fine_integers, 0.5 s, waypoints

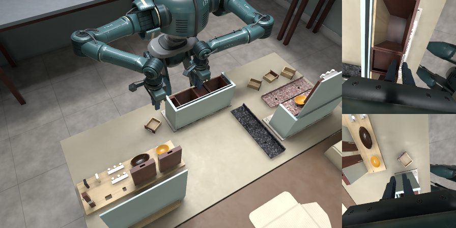R 399 -337 210, 0 0 -100, -100 -1 0, 18. L 349 -92 159, 1 0 -100, -100 -1 -1, 16. Base. Camera 1007 -590 1039, -52 28 -81, 47 88 0
39943,-33731,21030,22290,-22112,55,1850,34919,-9193,15855,-22243,22062,-183,1641,0,0,0

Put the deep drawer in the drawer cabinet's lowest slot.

39886,-33713,21031,22291,-22117,-28,1850,35097,-6989,18438,-23319,20830,-27,1641,-35,-11,-1
